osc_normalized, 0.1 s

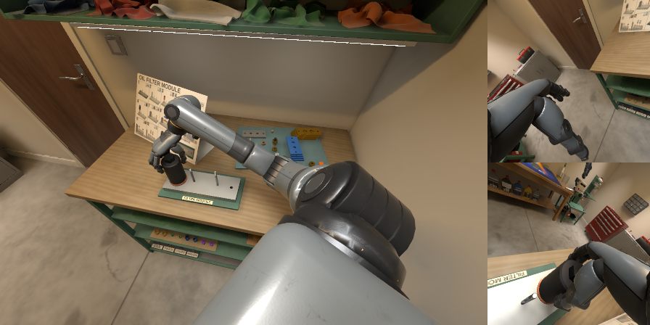R 592 -211 124, 0 1 -100, 35 94 1, 64, tips 17 6 124, 27 86 125, 6 87 125, -13 40 67. L 542 272 254, 0 0 -100, -100 0 0, 96, tips 17 13 122, 29 -106 123, 6 -107 125, -18 -107 121. Base. Head -48 48. Camera 103 -59 624, 45 -50 -74, -74 -67 0

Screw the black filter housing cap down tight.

[0.000, 0.000, 0.000, 0.000, 0.000, -0.045, -0.20, 0.000, -0.011, 0.000, -0.001, -0.011, 0.000, 0.000, -0.010, 0.000, 0.000, 0.000, 0.000, 0.000, 0.000, 0.000, 0.000, 0.000, 0.000, -1.00, 0.000, 0.000, 0.000, 0.000, 0.000, 0.000, 0.000, 0.000, 0.000, 0.000, 0.000, 0.000, 0.000, 0.000, 0.000, 0.000, 0.000]
